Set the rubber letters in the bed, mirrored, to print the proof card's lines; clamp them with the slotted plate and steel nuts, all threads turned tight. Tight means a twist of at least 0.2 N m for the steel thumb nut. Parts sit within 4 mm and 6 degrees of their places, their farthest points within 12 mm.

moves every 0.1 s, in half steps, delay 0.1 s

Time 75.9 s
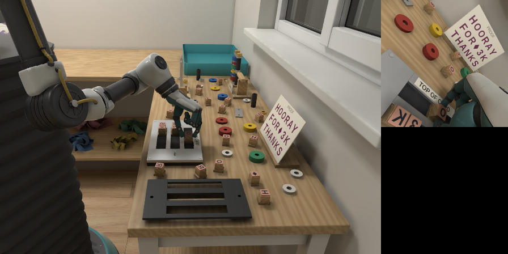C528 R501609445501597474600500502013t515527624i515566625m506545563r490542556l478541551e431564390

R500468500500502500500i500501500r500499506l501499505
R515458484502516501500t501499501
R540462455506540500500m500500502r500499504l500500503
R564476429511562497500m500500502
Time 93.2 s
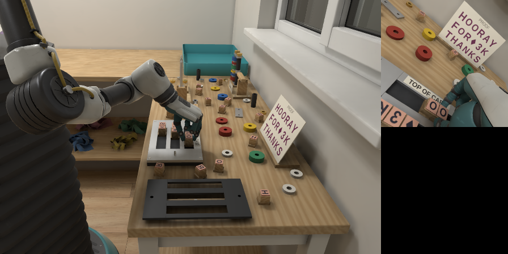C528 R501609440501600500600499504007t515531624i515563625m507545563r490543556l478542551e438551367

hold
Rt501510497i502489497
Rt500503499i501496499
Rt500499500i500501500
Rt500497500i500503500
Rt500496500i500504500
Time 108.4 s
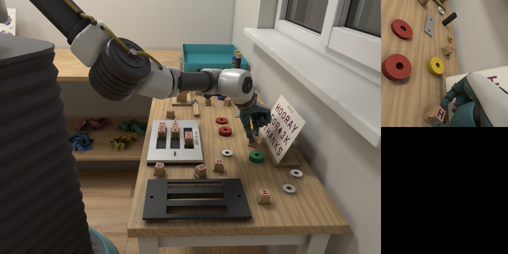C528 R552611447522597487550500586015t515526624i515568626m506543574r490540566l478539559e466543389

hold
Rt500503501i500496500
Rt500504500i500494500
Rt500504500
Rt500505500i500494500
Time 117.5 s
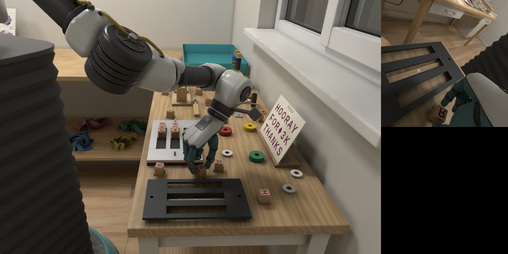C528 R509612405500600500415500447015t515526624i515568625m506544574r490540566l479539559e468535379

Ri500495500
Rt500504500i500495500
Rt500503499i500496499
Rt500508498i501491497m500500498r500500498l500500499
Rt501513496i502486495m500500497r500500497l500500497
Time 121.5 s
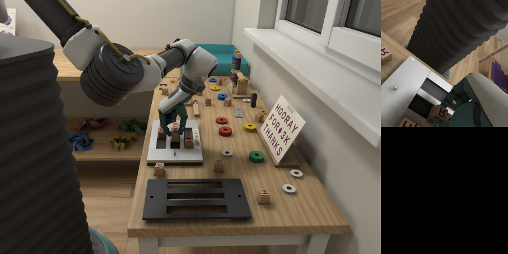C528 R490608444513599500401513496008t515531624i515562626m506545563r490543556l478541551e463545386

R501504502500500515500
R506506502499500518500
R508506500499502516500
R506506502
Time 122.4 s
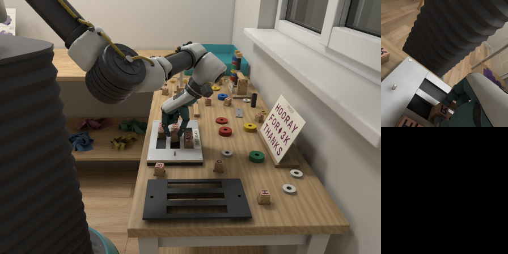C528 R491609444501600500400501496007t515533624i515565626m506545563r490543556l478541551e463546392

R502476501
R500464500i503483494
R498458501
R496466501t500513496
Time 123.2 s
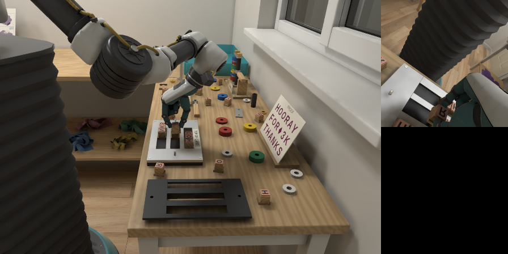C528 R491601445501600500400501497009t515530624i516562625m506545563r490543556l478541551e467541388

R499498498500498500500
R497500495
R495508494501498498500
R497518497
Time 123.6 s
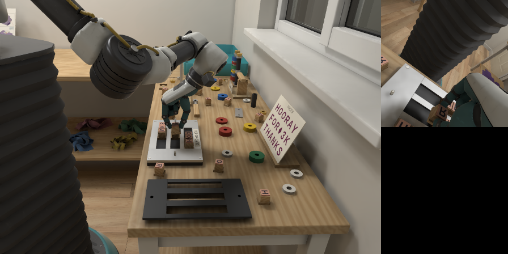C528 R491602444501600500400501496009t515530624i515562625m506545563r490543556l478541551e467541388

R498522499
R498520501
R498516501
R498512501
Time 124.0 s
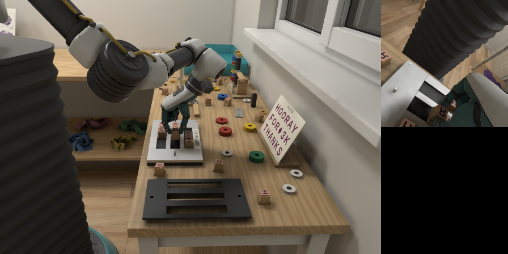C528 R491606444501600501400501495009t515530624i515562625m506545563r490543556l478541551e465544389

R495506503
R494502505
R498502506498500506500
R501504502498500514500
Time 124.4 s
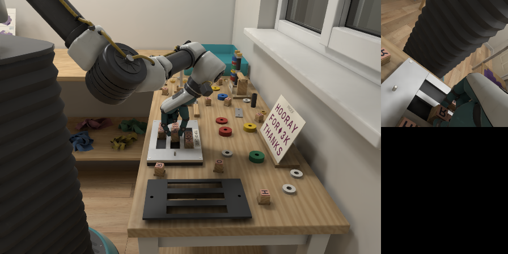C528 R490608444501600501400501495009t515530624i515562625m506545563r490543556l478541551e463545390

R506504502499500518500
R506504502500500515500
R503502503500500508500
hold
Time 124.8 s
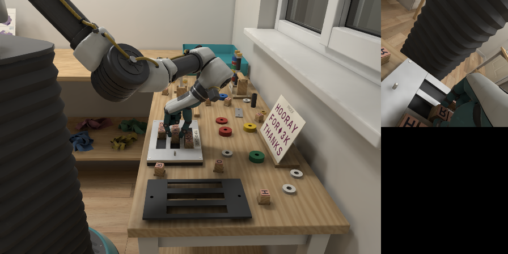C528 R491610444490599500401490495008t515530624i515562625m506545563r490543556l478541551e464547397

hold
hold
R498496499500500500500t501507498i501493498
Rt501500500i500499500
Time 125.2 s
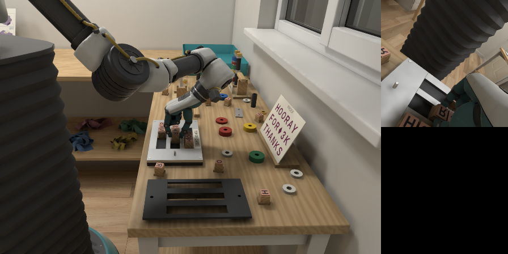C528 R491610445489599500401489495008t515530624i515562625m506545563r490543556l478541551e464547398

Rt500498500i500502500
Rt500496500i500504500
R498498499t500496500i500504500
Rt500496500
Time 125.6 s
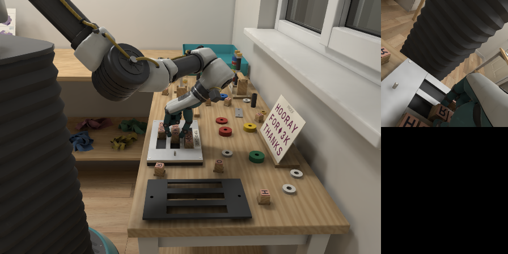C528 R491610444489599500401489495012t515529624i515565625m506545563r490543556l478541551e464547398

Rt500495500i500501500
hold
R500488500t500494501
R500472500
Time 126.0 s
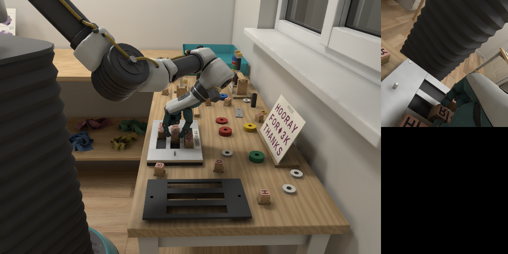C528 R491610444489599500401489495013t515528624i515567626m506545563r490543556l478541551e464547398

R512460487500502500500t500495501
R532458463501508498500t500501500r500500501
R553466438500512494500m500500501l500500501
R567482422500514494500m500499503r500499502
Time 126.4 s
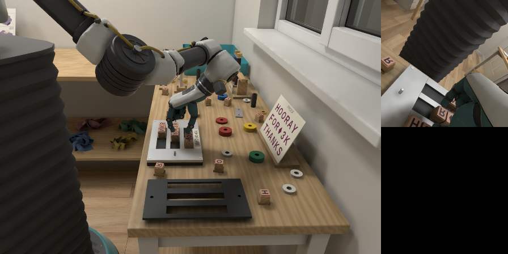C528 R496603440491600500400491499018t515523625i515567626m506545563r490542556l478542551e468542392

R575494416500514494500t500502500i500501500m500499506l500499503
R577496414500516492500m500499504r500498506l500499504
R574496417498516491500l501498505
R569496422498514491500m500498504r500499503l500500503
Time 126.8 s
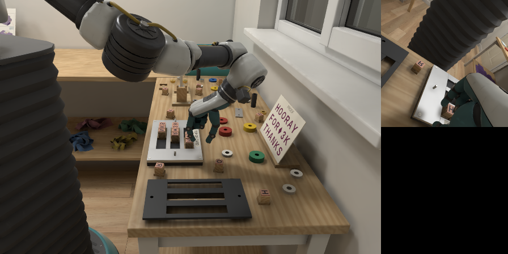C528 R512602422496600501401496509016t515525625i515568626m506544568r490541561l478540555e474531385

R553500440498510493500m500499504r500500502
R532506461499506496500m500499504r500500502l500500502
R511508482
Rm500501502r500500502
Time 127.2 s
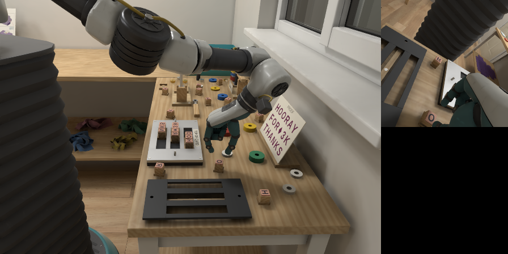C528 R522603411499600501401499516015t515526625i515568626m507542572r490540564l478540558e476528388

Rr500500502l501500501
R496496501
Rm500501501l501499501
R498498501
R496506501499494498500
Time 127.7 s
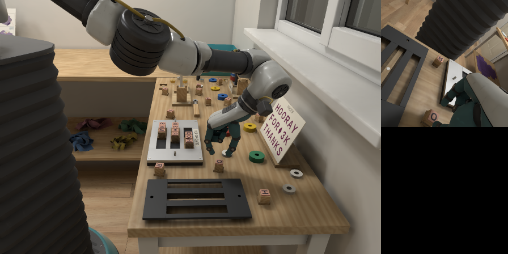C528 R523604411500600500401500516015t515526625i515568626m507543574r490540566l479540559e476529389

R495516503499488498500
R494528505
R494532505500496500500
R495526503
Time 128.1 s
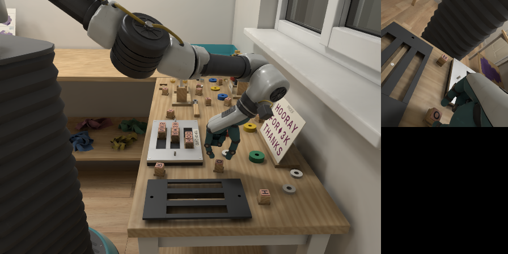C528 R523607411501600500401501511016t515526625i515568626m507544574r490540566l479539560e475532393

R496516501
hold
R494498500
hold
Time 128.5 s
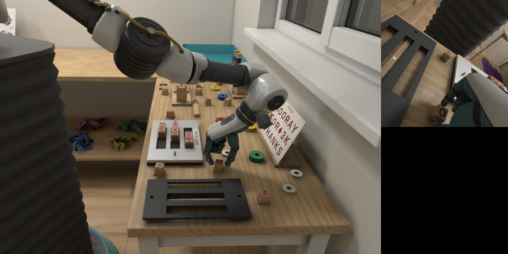C528 R523612412500600500401500510016t515526625i515568626m507544574r490540566l479539560e475535399

hold
hold
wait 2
R492492500
hold
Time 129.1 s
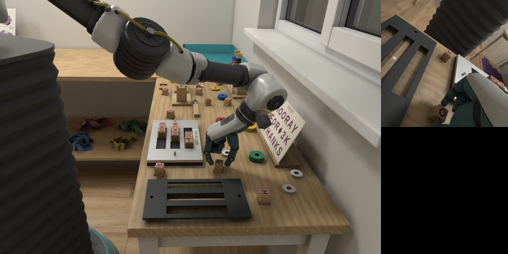C528 R522612412500600500401500510016t515526625i515568626m507544574r490540566l479539560e475535399

hold
hold
Rt500505500i500495500
Rt500506500
Ri500494500
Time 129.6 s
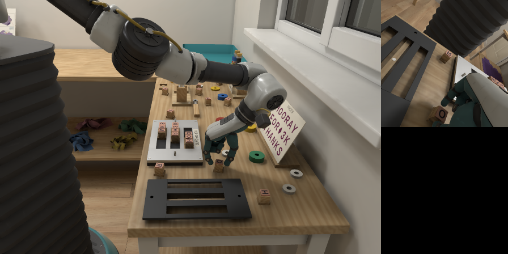C528 R522612412500600500401500510014t515526625i515567626m507544574r490540566l479539560e475535397

Rt500505500i500494500
Rt500505498i500494498r500500499l500500499
Rt501510497i502490497m500500497r500500497l500500498
Rt501515495i502486495l501500497
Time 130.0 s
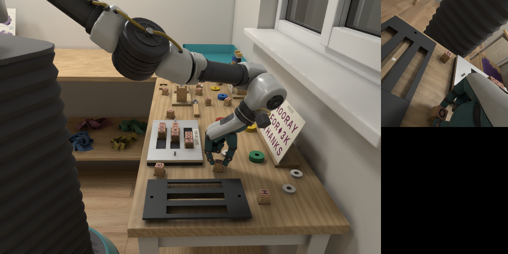C528 R522612412500600500401500510009t515530625i515563626m507544574r490540566l479539560e475535397

Rm500500497r500500497
R496494501t501515495i502485495m500500497r500500497l501501497
R496480501t502515496m500500497r500500497
R496462501m500500497r500500497l500500498
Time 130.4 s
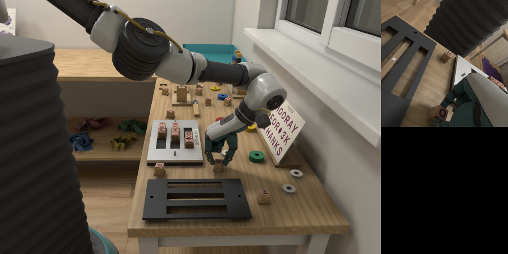C528 R522612412500600500401500510007t515531624i515563625m507544571r490540562l479539556e475535397

R485446508499498498500m500500497r500500497l500500498
R472436519
R452444536499494496500m500500497r500501497l500501498
R429464556500492494500
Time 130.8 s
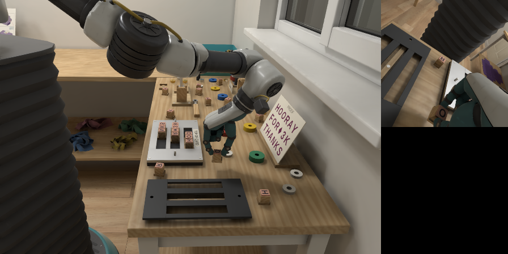C528 R520603413502600499400502509007t515531624i515563625m507544567r490540559l479540554e475529385

R410486572500490492500m500500497l500501498
R404494578502488492500
R409496576502488492500m500501498r500501499l500501499
R417496570502490492500
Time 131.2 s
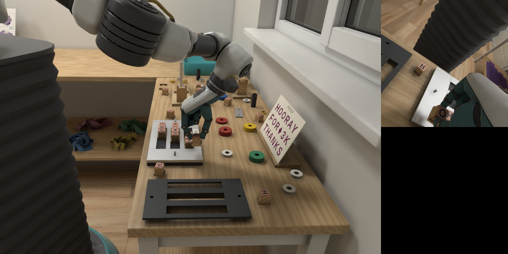C528 R504599426508600499400508502008t515531624i515563625m507544564r490540557l478541552e475521376

R434500554500492494500
R458504536r499502499
R478506519501498498500
R491502508
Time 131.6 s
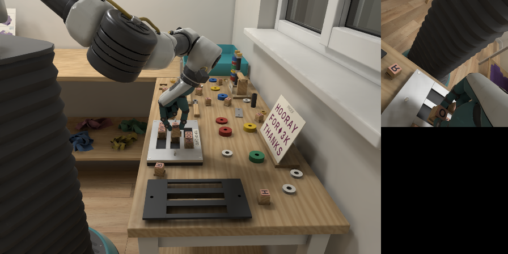C528 R491599437512599500401512496008t515531624i515563625m507545563r490542556l478541551e471530376

R497500503
hold
hold
hold
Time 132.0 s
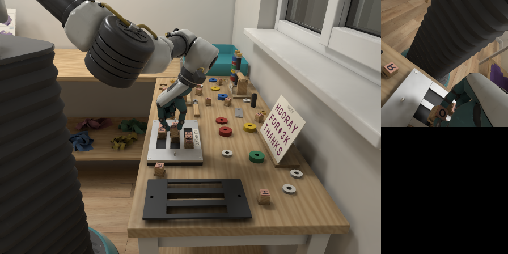C528 R490600438512599500401512496008t515531624i515563625m507545563r490543556l478542551e470531377

hold
R500498500
R502498501
hold
R499498502
hold
